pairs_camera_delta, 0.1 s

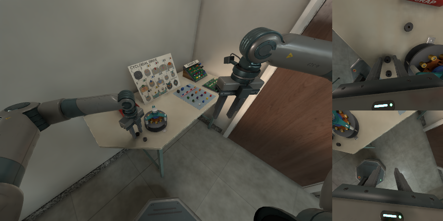R 237 18 465, 0 71 70, 100 -5 5, 50. L -173 139 669, 0 71 70, 53 -60 61, 40. Base. Camera 1348, 0 -71 -70

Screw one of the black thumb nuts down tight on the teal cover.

R: position x=+0 y=+0 z=+0 | L: position x=-1 y=+0 z=+0 grip=-40 | base forward=+0 left=+0 turn_left=+0.0
